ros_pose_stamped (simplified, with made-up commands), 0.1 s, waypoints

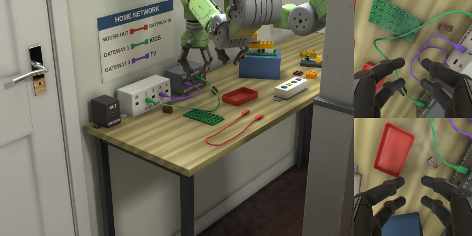R 456 -211 132, 0 0 -100, 94 35 0, 24, tips 18 -20 147, 18 20 146, -18 20 147, -18 -20 147. L 472 -29 131, 0 -1 -100, 90 43 -1, 24, tips 18 20 147, 18 -20 147, -18 -20 147, -18 20 147. Base. Camera -664 1298 756, 62 -67 -42, -74 -67 -2
right_pose: {position: {x: 0.4559, y: -0.2110, z: 0.1316}, orientation: {x: -0.571, y: -0.821, z: 0.002, w: 0.000}}
right_gripper: {position: 0.0242}
right_thumb: {thumb_x: 0.0184, thumb_y: -0.0200, thumb_z: 0.1465}
right_index: {index_x: 0.0184, index_y: 0.0202, index_z: 0.1465}
right_middle: {middle_x: -0.0184, middle_y: 0.0203, middle_z: 0.1470}
right_ring: {ring_x: -0.0184, ring_y: -0.0202, ring_z: 0.1467}
left_pose: {position: {x: 0.4722, y: -0.0292, z: 0.1309}, orientation: {x: -0.534, y: -0.846, z: 0.004, w: 0.000}}
left_gripper: {position: 0.0242}
left_thumb: {thumb_x: 0.0184, thumb_y: 0.0199, thumb_z: 0.1468}
left_index: {index_x: 0.0184, index_y: -0.0203, index_z: 0.1468}
left_middle: {middle_x: -0.0184, middle_y: -0.0203, middle_z: 0.1468}
left_ring: {ring_x: -0.0184, ring_y: 0.0203, ring_z: 0.1467}
base: {forward: 0.0000, left: 0.0000, turn_left: 0.000}

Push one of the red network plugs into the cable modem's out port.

right_pose: {position: {x: 0.4581, y: -0.2120, z: 0.1303}, orientation: {x: -0.565, y: -0.825, z: 0.001, w: -0.001}}
right_gripper: {position: 0.0244}
right_thumb: {thumb_x: 0.0184, thumb_y: -0.0206, thumb_z: 0.1467}
right_index: {index_x: 0.0184, index_y: 0.0216, index_z: 0.1469}
right_middle: {middle_x: -0.0184, middle_y: 0.0202, middle_z: 0.1470}
right_ring: {ring_x: -0.0184, ring_y: -0.0203, ring_z: 0.1471}
left_pose: {position: {x: 0.4741, y: -0.0302, z: 0.1298}, orientation: {x: -0.534, y: -0.846, z: 0.004, w: 0.000}}
left_gripper: {position: 0.0247}
left_thumb: {thumb_x: 0.0184, thumb_y: 0.0202, thumb_z: 0.1471}
left_index: {index_x: 0.0184, index_y: -0.0200, index_z: 0.1471}
left_middle: {middle_x: -0.0184, middle_y: -0.0204, middle_z: 0.1467}
left_ring: {ring_x: -0.0184, ring_y: 0.0211, ring_z: 0.1467}
base: {forward: -0.0320, left: 0.0067, turn_left: -0.001}
